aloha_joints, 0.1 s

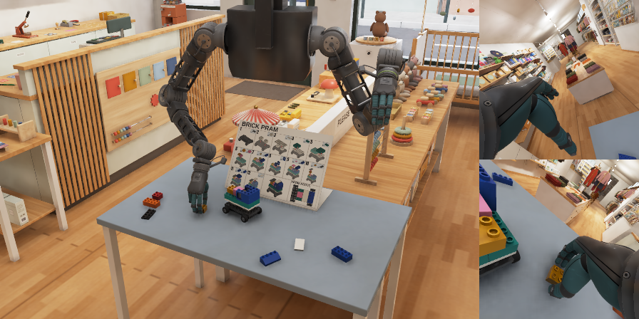R joints -7 39 -45 106 -12 -51 66, 363 -186 22, -1 3 -100, 100 -2 -1, 46, tips 15 16 124, 24 77 125, 6 77 125, -10 40 66. L joints 2 26 36 135 44 -90 -4, 449 437 466, 34 -1 -94, -94 0 -34, 96, tips 15 12 123, 21 -106 124, 4 -106 125, -13 -107 122. Torso joints 523. Base. Camera 1817 449 959, -86 -28 -42, -30 95 -2
[0.036, 0.451, 0.636, 2.348, 0.766, -1.569, -0.070, 1.00, 0.015, 0.012, 0.123, 0.021, -0.106, 0.124, 0.004, -0.106, 0.125, -0.013, -0.107, 0.122, -0.117, 0.684, -0.792, 1.844, -0.205, -0.885, 1.144, 0.48, 0.015, 0.016, 0.124, 0.024, 0.077, 0.125, 0.006, 0.077, 0.125, -0.010, 0.040, 0.066, 0.523, 0.000, 0.000, 0.000]

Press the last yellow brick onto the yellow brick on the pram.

[0.036, 0.451, 0.636, 2.348, 0.765, -1.569, -0.070, 1.00, 0.015, 0.012, 0.123, 0.021, -0.106, 0.124, 0.004, -0.106, 0.125, -0.013, -0.107, 0.122, -0.118, 0.685, -0.791, 1.845, -0.206, -0.885, 1.144, 0.39, 0.015, 0.021, 0.124, 0.024, 0.072, 0.125, 0.006, 0.072, 0.125, -0.010, 0.040, 0.066, 0.523, 0.000, 0.000, 0.000]
